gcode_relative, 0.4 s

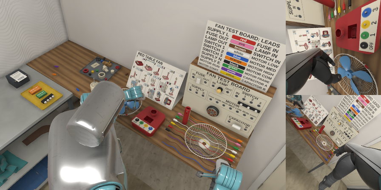R 484 -194 370, -5 -2 -100, 66 75 -5, 96, tips 15 -12 123, 21 106 124, 4 106 125. L 306 512 155, -43 53 -73, -90 -27 33, 20, tips 15 -22 124, 15 -71 125, 6 -44 74. Base. Camera 68 -528 1281, 20 68 -71, 97 -26 2

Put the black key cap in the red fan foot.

T2 G91 G1 X0.0 Y0.0 Z0.0 A0.0 B0.0 C0.0 S20.3
M100 (base) -24.7 86.2 -1.1
